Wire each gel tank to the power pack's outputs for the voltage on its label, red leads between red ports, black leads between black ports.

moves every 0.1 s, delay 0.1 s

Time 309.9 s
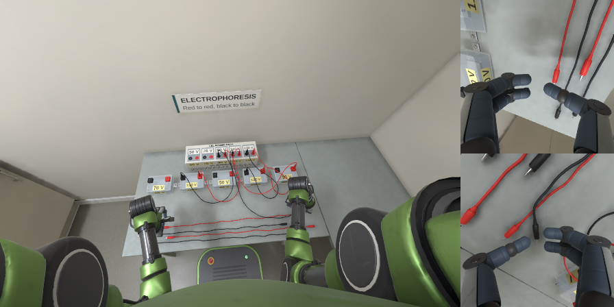C557 R587729313495600503414494552018t500482629i512517631m488517631e553656239 L419721296497595532510532406017t500518629i512483631m488483631e454654216

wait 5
Rt500501499i500499499m500499499
Rt500503498i500497499m500497499
Rt500501500i500499500m500499500
Rt500502499i500498499m500498499
Rt500504499i500497499m500497499
Rt500500501i500499500m500500501
R500505499t500501500i500498500m500499500
R500513498499501499500t500498501i500501501m500501501
R500520498498502498500t500499501
R499521498498502497500
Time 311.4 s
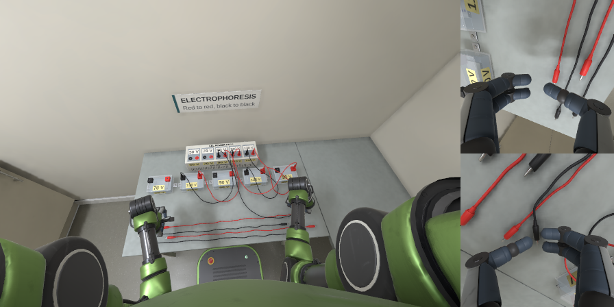C557 R587731313495600503415494552012t500485629i512514630m488514630e553656239 L419721296497595532510532406017t500518629i512483631m488483631e454654216

R498518500
R496513502
R496510502500500499500
R496510501
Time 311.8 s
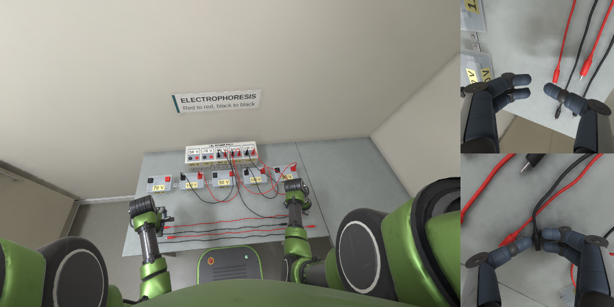C557 R587737313498600501415498553014t500484630i512515630m488514630e553656241 L419721296497595532510532406017t500518629i512483631m488483631e454654216

R498509500
hold
R499507499t500503501i500495500m500495500
hold
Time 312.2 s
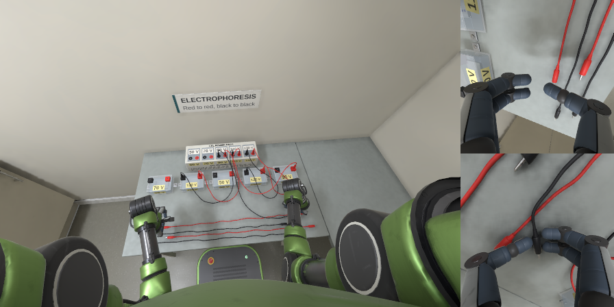C557 R586739314499600501415499553013t500485627i512515630m488514630e554656243 L419721296497595532510532406017t500518629i512483631m488483631e454654217

hold
Rt500496503i500496501m500501501
Rt500499501i500500501m500499500
Rt500501500i500499499m500498499
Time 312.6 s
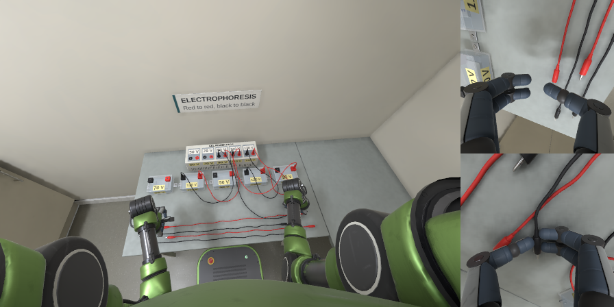C557 R586739314499600501415499553007t500487627i512511630m488511630e554656243 L419721296497595532510532406017t500518629i512483631m488483631e455654217

Rt500503500i500499499m500497499
hold
R500503498
R500498498t500501501i500498500
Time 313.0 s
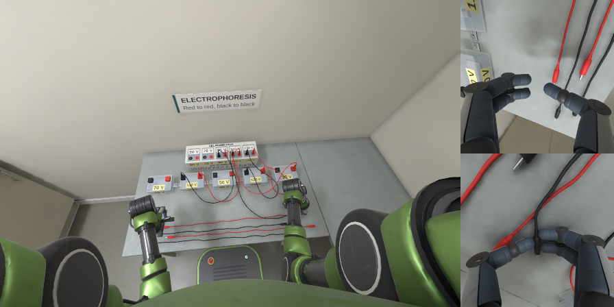C557 R586739314499600501415498553006t500487626i512511629m488511629e554656243 L419721296497595532510532406017t500518629i512483631m488483631e454654217

R500493498
R500488499t500502500i500497499
R500485499t500503499
R500485499m500497499
